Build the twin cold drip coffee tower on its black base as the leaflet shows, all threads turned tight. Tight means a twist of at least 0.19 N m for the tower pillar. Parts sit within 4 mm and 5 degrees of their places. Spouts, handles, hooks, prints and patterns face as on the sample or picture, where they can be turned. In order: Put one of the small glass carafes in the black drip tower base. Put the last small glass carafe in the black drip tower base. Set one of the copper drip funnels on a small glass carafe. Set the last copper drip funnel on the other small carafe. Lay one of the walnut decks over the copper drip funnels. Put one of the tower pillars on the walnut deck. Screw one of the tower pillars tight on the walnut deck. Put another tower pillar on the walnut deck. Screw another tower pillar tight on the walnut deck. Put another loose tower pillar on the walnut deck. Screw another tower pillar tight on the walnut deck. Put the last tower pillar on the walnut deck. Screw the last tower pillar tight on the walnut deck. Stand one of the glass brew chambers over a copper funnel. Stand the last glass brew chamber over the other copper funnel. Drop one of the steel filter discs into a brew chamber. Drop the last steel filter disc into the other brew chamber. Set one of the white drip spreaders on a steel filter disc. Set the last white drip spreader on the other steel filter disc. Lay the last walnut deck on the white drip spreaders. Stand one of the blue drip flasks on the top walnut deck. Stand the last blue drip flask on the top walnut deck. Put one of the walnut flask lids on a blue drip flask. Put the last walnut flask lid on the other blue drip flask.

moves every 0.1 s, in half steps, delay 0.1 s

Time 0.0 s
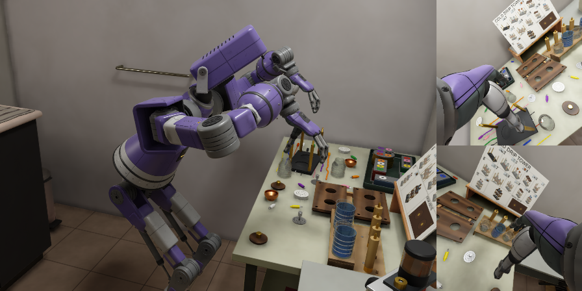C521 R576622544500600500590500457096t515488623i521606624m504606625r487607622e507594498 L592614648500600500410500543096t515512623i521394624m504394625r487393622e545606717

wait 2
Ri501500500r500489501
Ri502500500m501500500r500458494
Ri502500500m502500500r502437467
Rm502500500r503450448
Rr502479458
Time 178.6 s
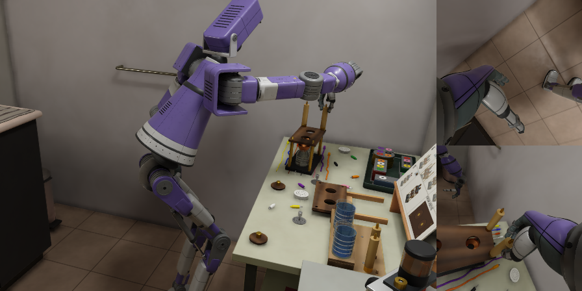C521 R634628701500600500453500588027t515526624i523567625m506568625r490540566e594587633 L453760733475560424492420440096t515512623i521394624m504394625r487393622e439653716

Ri500496500
Rt500499500i500496500m500496500
Ri500501500m500496501
Ri500501500m500496501
Rm500495500
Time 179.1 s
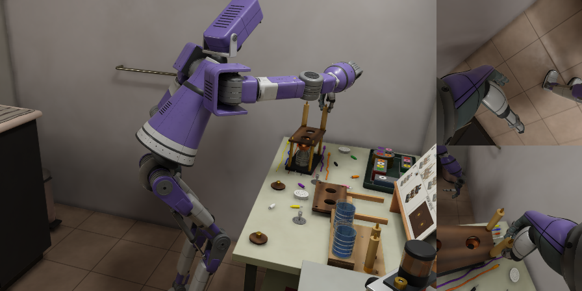C521 R634628701500600500453500588022t515527624i523565626m506562625r490540566e594587633 L453760733475560424492420440096t515512623i521394624m504394625r487393622e439653716

Rt500503500i500498500m500499499
Rt501508499i500496499m500497498r500500498
Rt501508498i500496499r500500497
R502500499500510500500t501508498i499496499m500496498r500500497
R500500500500532500500t501509498i499495499m500495498r500500497
R500500500500558500500t501511497i499494498m500495498r500500497e520502414
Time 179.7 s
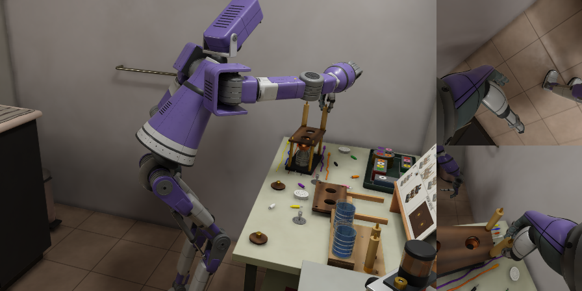C521 R634628701500600500458500591019t515529624i524564625m506561625r490541563e595588632 L453760733475560424492420440096t515512623i521394624m504394625r487393622e439653716

R500500500500582500500r500500497
R500500500501592502500t501512497i499494498m500495498r500500497
R498498501502594501500t502514496i499493498r500501497e501462435
R498498501502594501500t502515496i499492498m499494498
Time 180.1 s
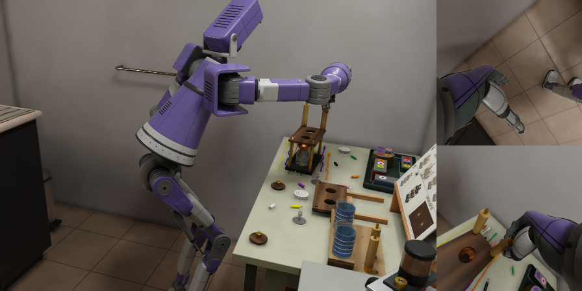C521 R634628701500600499514501599018t514529624i524563625m507560625r490541559e598586614 L453760733475560424492420440096t515512623i521394624m504394625r487393622e439653716

R497500503502592499500r500501498
R497500503502594499500r500501498e498480507
R499500504500598500500
R499500504501604502500t504516495r500501499
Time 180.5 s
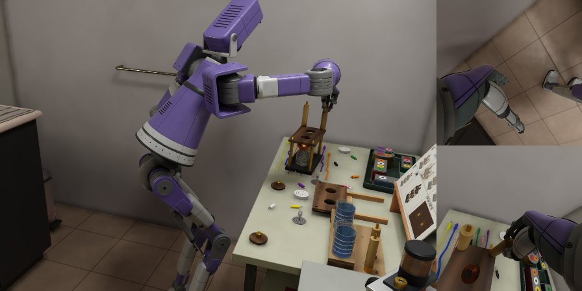C521 R634628700501600500565500576017t513529624i524562625m506559625r490542556e597578610 L453760733475560424492420440096t515512623i521394624m504394625r487393622e439653716

R499500504500606500500
R499500504500608500500e485482591
R501500504500606500500
R502500506500606500500t507517495e471494609
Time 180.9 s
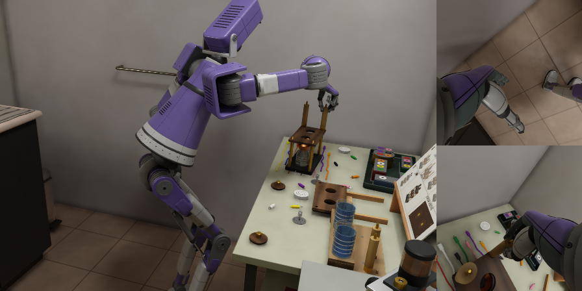C521 R634628700500600500600500502017t512529624i524561625m506559625r490543555e596576623 L453760733475560424492420440096t515512623i521394624m504394625r487393622e439653716

R499500504498590501500
R499498504498570501500
R500500506500542500500
hold
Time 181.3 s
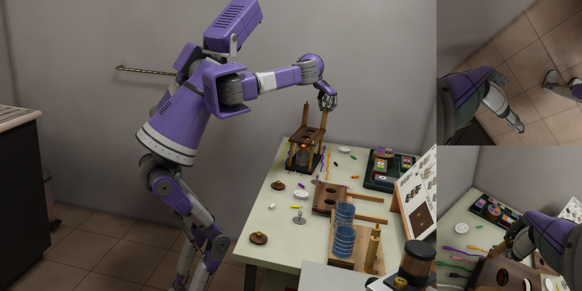C521 R634628700500600500585500447017t512529624i524561625m505559625r490543555e590576640 L453760733475560424492420440096t515512623i521394624m504394625r487393622e439653716

R501500504501504502500t509517495
hold
Rt508515496i499495498m500495498
R502500506500498500500t503506499i499498499m500498499
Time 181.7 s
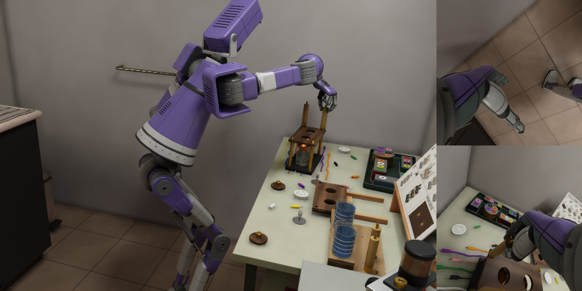C521 R634628700501600500583500444017t513529624i524561625m505560625r490543555e590577643 L453760733475560424492420440096t515512623i521394624m504394625r487393622e439653716

R502500506500492500500t499500500i500501500m500501500
R501500504501476502500t499499500m500501500
R501500504499458502500t500499500i500502500m500501500e514488459
R500500500499434502500t500498499i500503500m500501499
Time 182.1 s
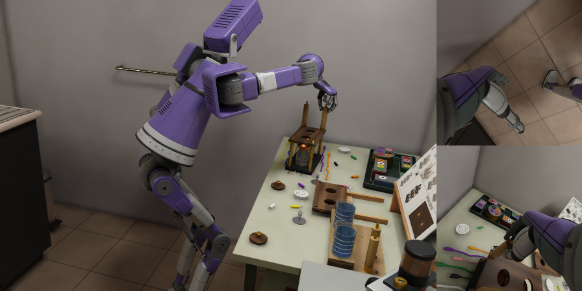C521 R634628701501600500587499451020t511527624i524562625m505562625r490543555e590576641 L453760733475560424492420440096t515512623i521394624m504394625r487393622e439653716

R498500501501412502500t501496499i500505500m500504499e525488415
R498500499501400502500t502495500i500506501m501509500r500498505
R499500498501398502500t502497501i500505501r500497506
R500502500501396502500t502500501i500503500m501504500r500497507e514516415
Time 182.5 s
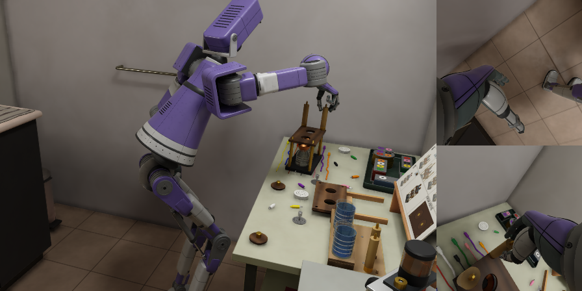C521 R634628701500600500599500515032t513522624i524568625m506569625r490541558e595574625 L453760733475560424492420440096t515512623i521394624m504394625r487393622e439652716

R500500500500396500500r500499506
R500500500500398500500i500501500
R502498499502404501500
R502500499501404502500
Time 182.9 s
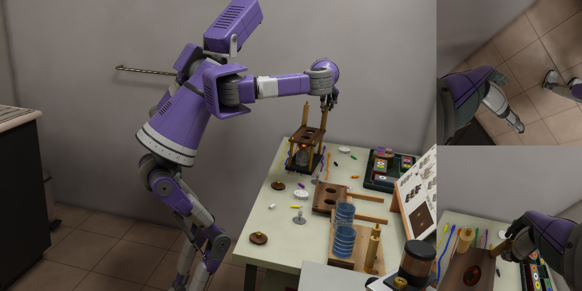C521 R633628701501600499564500577033t514523624i524570625m506571625r490540565e597578611 L453760733475560424492420440096t515512623i521394624m504394625r487393622e439653716

R502500499501404502500e502536516
R500502500501404502500
R500502500502402499500
R500504500500408500500
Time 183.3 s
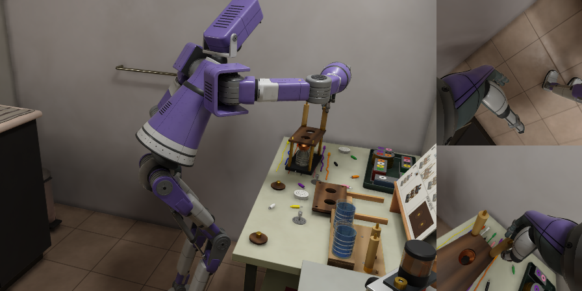C521 R634628701500600500501500600033t514523624i524571626m506571625r490540565e598586613 L453760733475560424492420440096t515512623i521394624m504394625r487393622e439653716

R501500502500424500500
R499498502500446500500
R498500501499472498500
hold
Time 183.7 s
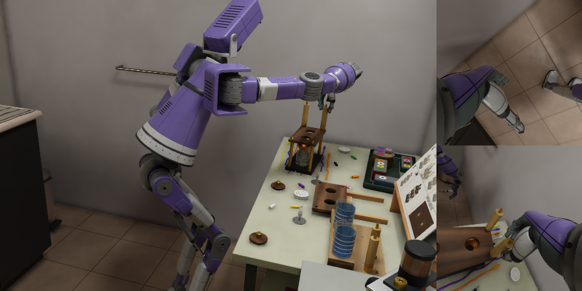C521 R634628701499600500456499590033t514523624i524571626m506571625r490540565e595588632 L453760733475560424492420440096t515512623i521394624m504394625r487393622e439653716

hold
hold
Rt501505500i500495500m500497501
Ri500494500m500496501
Rt500505500i500494500m500495500
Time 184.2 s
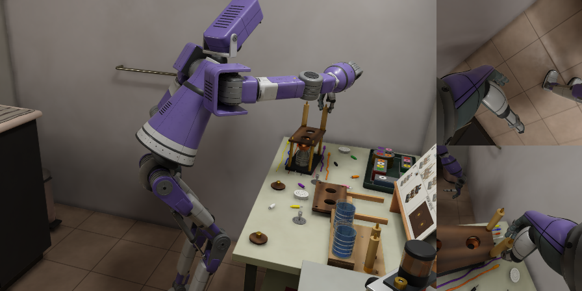C521 R634628701500600500453500588031t515524624i524569626m506570625r490540565e594587634 L453760733475560424492420440096t515512623i521394624m504394625r487393622e439653716

Rt500505500i500494500m500494500
Ri500494500m500494500
Rt500499500i500499500m500495500
Rm500494499
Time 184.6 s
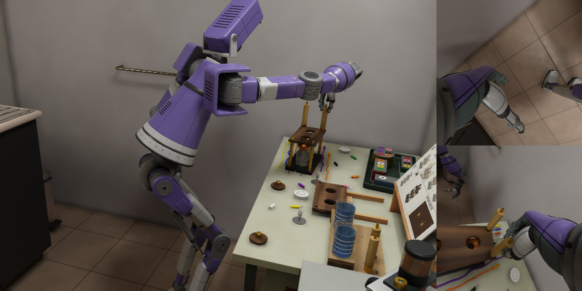C521 R634628701500600500453500588020t515528625i524563626m506563626r490540565e594587634 L453760733475560424492420440096t515512623i521394624m504394625r487393622e439653716

Rt500503499i499496499m500499499
Rt501509498i499493498m500497498
Rt501512497i499492498m500496498r500500497
R502500499500508500500
R502500499500528500500r500500497
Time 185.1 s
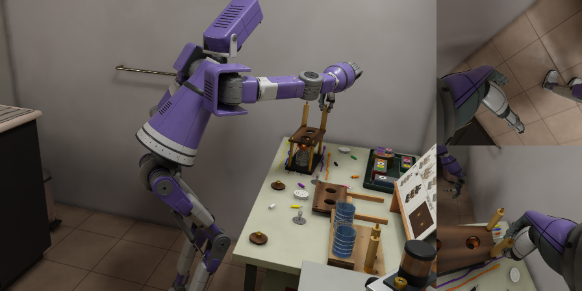C521 R634628701500600500453500589018t515528624i524562626m507561625r490540564e594587634 L453760733475560424492420440096t515512623i521394624m504394625r487393622e439653716

R501500498500552500500r500500497e518504414
R499500498500578500500t501511498
R500500500500592500500t502513497i498491497m499495498r500500497e508478407
R500500500502596499500t502514496m499494497r500501497
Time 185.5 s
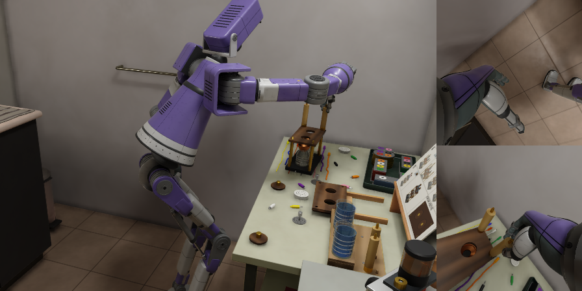C521 R634628701500600499494501600018t514529624i524562626m507560625r490540560e597588620 L453760733475560424492420440096t515512623i521394624m504394625r487393622e439652716

R500500500502594499500t503514496
R498500501502590501500m500495498r500501498
R499500502502594501500r500501498e497470505
R499500502502598499500
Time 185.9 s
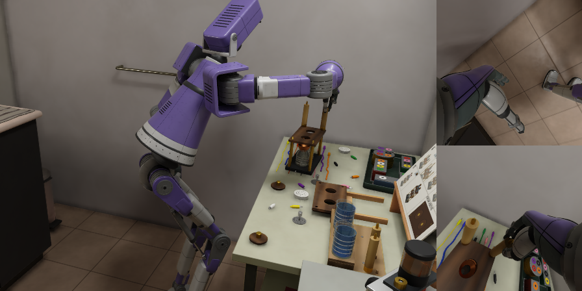C521 R634628701500600500557500583017t514529624i524562626m506560624r490541557e597580609 L453760733475560424492420440096t515512623i521394624m504394625r487393622e440652716

R499500502500602500500
R499500504500606500500t504515496r500502499
R499500504500608500500
R499500504500610500500
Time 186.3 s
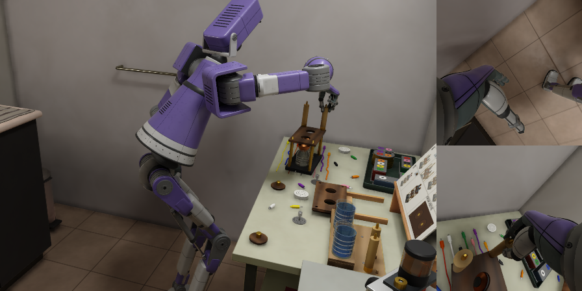C521 R634629700500600500597500525017t513528624i524561626m506559625r490543556e596576617 L453760733475560424492420440096t515512623i521394624m504394625r487393622e440652716

R499500504500608500500e473492607
R499500504498594501500
R500498506498576501500t507516496
R499500504500548500500
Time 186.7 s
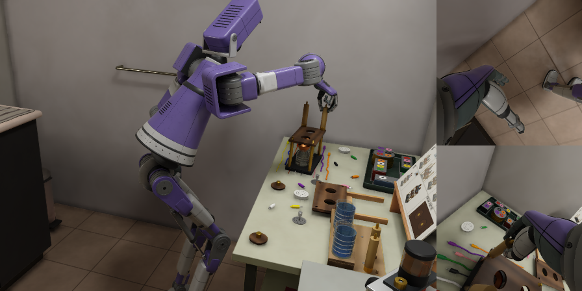C521 R634628700500600500590500457017t511528624i524561625m506560625r490544555e592575636 L453760733475560424492420440096t515512623i521394624m504394625r487393622e439653716

R499500504500522500500t509515496
hold
hold
R501500504501498502500t506511498i499495499m500495499
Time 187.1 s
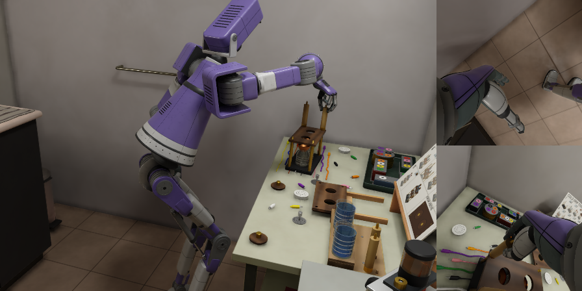C521 R634628701501600500583499444017t512529624i524560625m506561625r490544555e589577643 L453760733475560424492420440096t515512623i521394624m504394625r487393622e439652716

R501500502501490502500t501503500i500499500m500499500
R501500502501474502500t499500500i500501500m500501500e510488475
R501500502499456502500t499499500i500501500m500502500
R500500500499440502500t500499499i500502499m500502499
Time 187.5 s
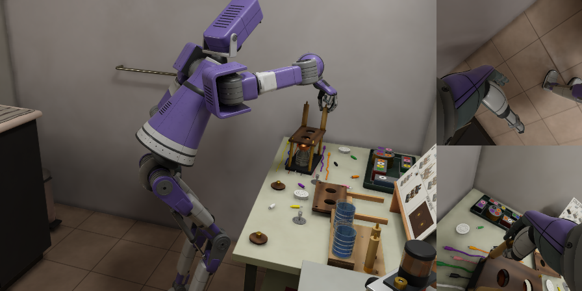C521 R634628701501600500589499455020t512527625i524561626m506563626r490544555e590576640 L453760733475560424492420440096t515512623i521394624m504394625r487393622e439653716

R500500500501432502500t500498500i500503500m500502500
R499500498500434500500t501495500i500508500m500507500r500499502e520494435
R499502498500444500500t502494500i500508500r500498506
R500500500500468500500t503498500r500497507
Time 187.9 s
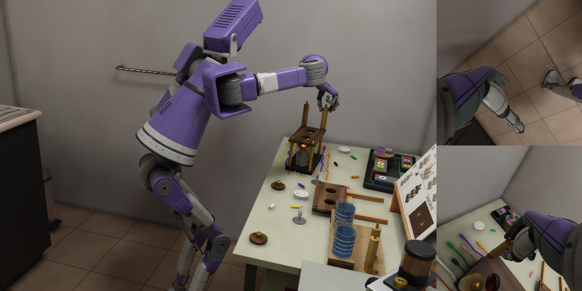C521 R634628701501600500600499499029t512523625i524567625m506568626r490543556e594574628 L453760733475560424492420440096t515512623i521394624m504394625r487393622e439653716

R500500500t502501500r500498507
Rr500499505
hold
Rt501504500i500498500m500497500r500500502
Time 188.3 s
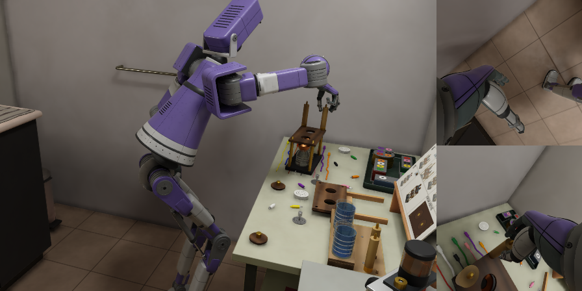C521 R634628701501600500600499509033t514523624i524571625m506570626r490540565e595574624 L453760733475560424492420440096t515512623i521394624m504394625r487393622e439653716

Rt501506500i500496500m500495500
Ri500496500m500495500
Rt500500499i500496500m500494500
Rt500499500i500496500m500494500
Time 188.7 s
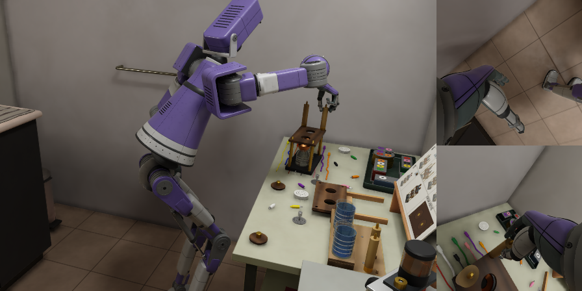C521 R634628701501600500600499508025t515526625i524567625m506565626r490540566e595574624 L453760733475560424492420440096t515512623i521394624m504394625r487393622e439653716

Ri500496500m500494500
Ri500496500m500494499
Ri500495500m500499499
Ri500495500
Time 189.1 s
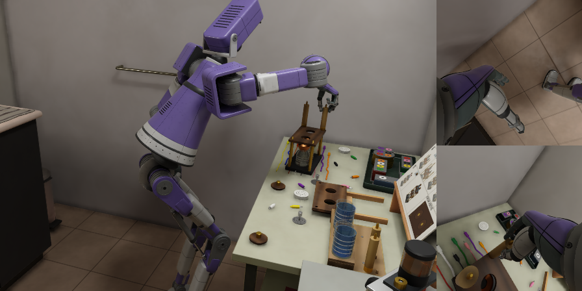C521 R634628701501600500600499508021t515525625i524562625m506560626r490540566e595574624 L453760733475560424492420440096t515512623i521394624m504394625r487393622e439653716

Ri500495500
Rt501513497i499496498m500494498r500500499
Rt502525493i497491496m500488496r500500497
Rt503533488i497486494m499484493
Rt503527490i497487495m499486493r500500497
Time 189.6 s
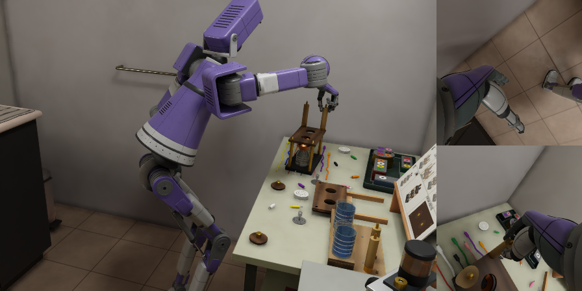C521 R634628701501600500600500508018t515527624i524560625m506560625r490540565e595574624 L453760733475560424492420440096t515512623i521394624m504394625r487393622e439653716

R500500500500502500500t502521493i498490496m500489494r500500497
R500500500500520500500r500500497
R500500500501544502500t502524492i498488496m500487494r500500497
R500500500501564502500t502522492i498489496m499487494r500500497e485496560
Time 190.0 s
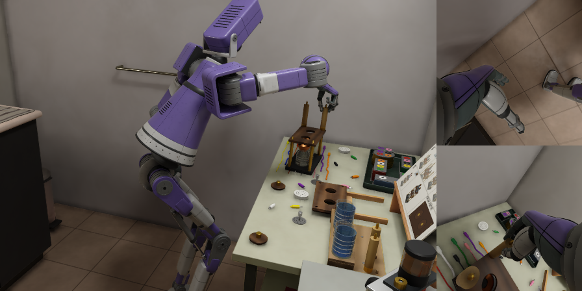C521 R634628701501600500600499503017t515528624i524559625m507560625r490540561e595574625 L453760733475560424492420440096t515512623i521394624m504394625r487393622e439653716

R498500501500574500500t503521494i498491497m499488495
R498500501499570498500t505523492i498490496m499487494r500501498
R498500501500558500500t506526491i498489496m498485493
R498500501500534500500t508528490i498488495m498483492r500501499
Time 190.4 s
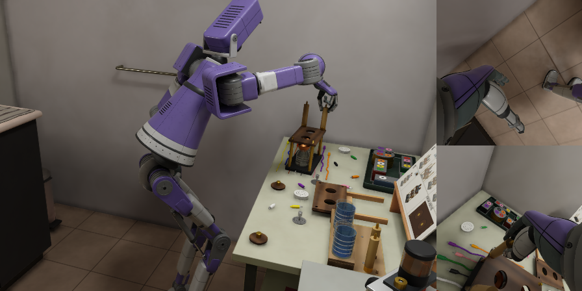C521 R634629701500600500590500457017t511528624i524559625m507561626r490541558e591575639 L453760733475560424492420440096t515512623i521394624m504394625r487393622e439653716

Rt510530489i497488495m498482491r500501499
R498498501
Ri497487495r500501499
hold
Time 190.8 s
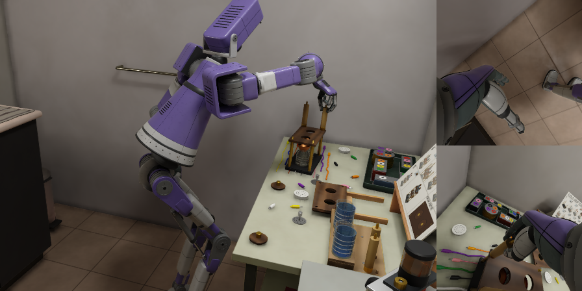C521 R634629701500600500583500444015t510529624i524559625m504560625r490542557e589576643 L453760733475560424492420440096t515512623i521394624m504394625r487393622e439653716

R500498500500508500500
R500498500500516500500t511528489
R500500500500520500500
R500498500500520500500
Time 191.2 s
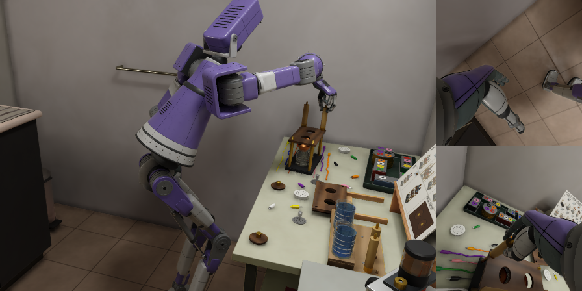C521 R634629701500600500580500440015t511530624i525559625m504559625r490543556e589577644 L453760733475560424492420440096t515512623i521394624m504394625r487393622e439653716

R501498502500520500500
R501498502500520500500t513528489i496486494
R500498500500514500500
hold
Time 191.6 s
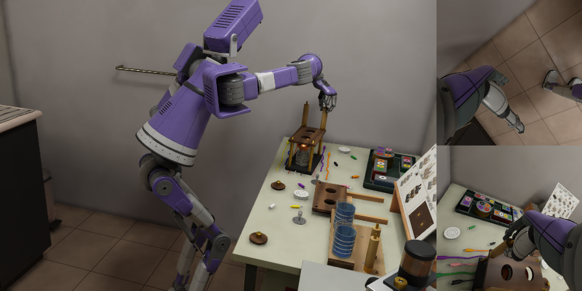C521 R634629701500600500571500430014t510530624i525558625m504560625r490543556e586578649 L453760733475560424492420440096t515512623i521394624m504394625r487393622e439653716

hold
R500498500500496500500t511521493i497489496m501487494
R500498500500490500500t504508498i499496499m501495498
R498498501500474500500t500499500i500501500m500501500
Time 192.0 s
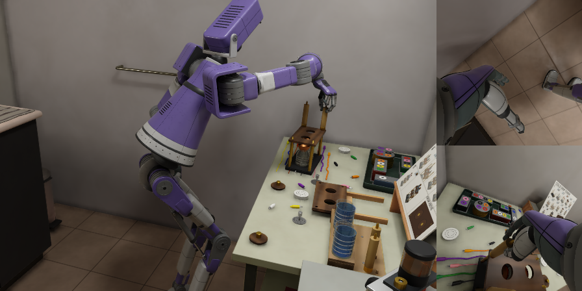C521 R634629701500600500570500429015t510530624i525558625m504560625r490543556e586578649 L453760733475560424492420440096t515512623i521394624m504394625r487393622e439653716

R498500501500458500500t500499500i500501500m500501500
R500500500501442502500t500499500i500501500m499502500
R500500500501432502500t500498500i500501500m500502500
R499500498500434500500t500495500i500506500m500506500r500499502
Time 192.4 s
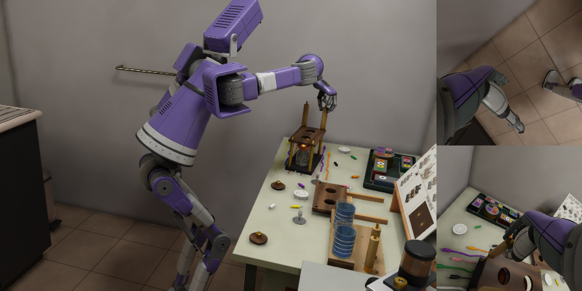C521 R634628701500600500587500451019t510527624i526561625m503562626r490543556e590577641 L453760733475560424492420440096t515512623i521394624m504394625r487393622e439653716

R499500498500446500500t503494500i499510500m501508500r500499505e516490444
R499500498500468500500t504497501i498508500m502507500r500498506
Rr500499506
Rt502501500m502501500r500499505
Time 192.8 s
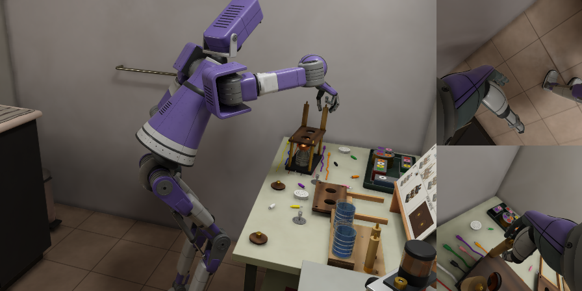C521 R633628701501600500599499487033t513522624i525570625m504570626r490541561e594575629 L453760733475560424492420440096t515512623i521394624m504394625r487393622e439652716

hold
R500500500t501505500i500497500m501497500r500500502
Ri500495500m500494500
Rt500505500i500495500
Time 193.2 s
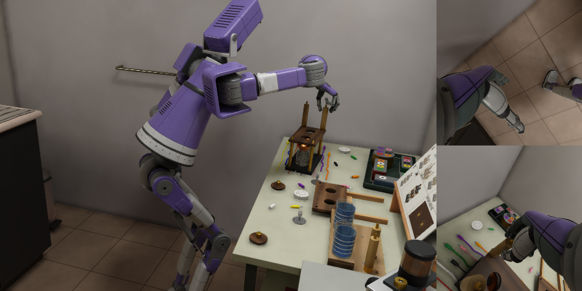C521 R633628700500600500599500488031t515524624i524570625m506570626r490540565e594575629 L453760733475560424492420440096t515512623i521394624m504394625r487393622e439653716

Rt500505500i500495500m500494500
Rt500505500i500495500m500494500
Rt500499500i500495500m500494500
Rt500502499i500499500m500498499
